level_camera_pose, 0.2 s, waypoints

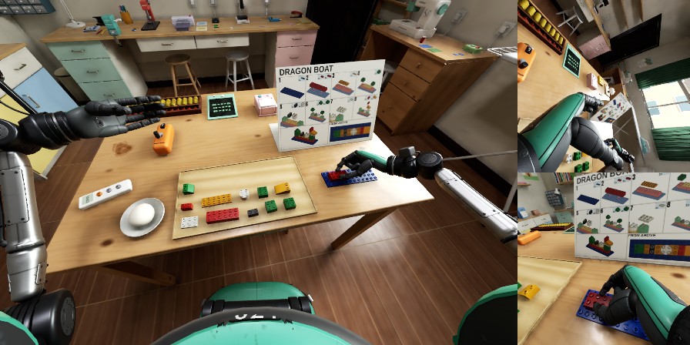R 293 478 371, -68 73 -11, -18 -1 98, 7, tips 18 30 124, 17 60 124, 7 45 63, -10 43 56, -22 42 51. L -253 212 348, 99 -13 3, -2 -37 -93, 96, tips 15 12 123, 21 -106 124, 4 -106 125, -13 -107 122, -28 -104 102. Base. Head -2 44. Camera 512, 1 79 61, 100 -1 0
R573619343432573489482499598007t500500500i500500500m500500500r500500500l500500500 L437553337599487503498463407096t500500500i500500500m500500500r500500500l500500500 B500500500 E500500

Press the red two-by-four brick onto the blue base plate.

R573625341432573496483489598000t497511497i500492498r500500501 L437553338599487503498463407096
